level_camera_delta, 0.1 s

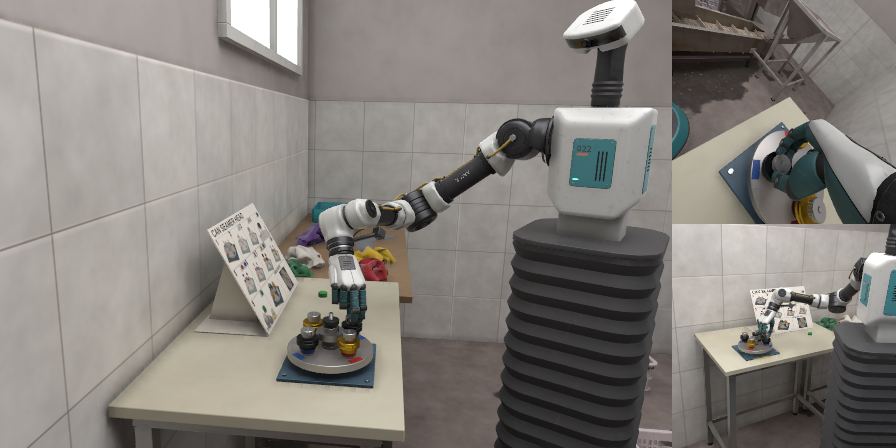R 48 432 1090, 1 100 1, 24 1 -97, 23, tips 14 29 124, 24 65 125, 6 68 125, -9 40 62, -21 39 57. Base. Camera 1379, 0 20 98, 100 -2 0

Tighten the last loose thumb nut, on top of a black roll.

R499501500500545500485t502509498i499495499m500494498r500500497l500500498 B500500500
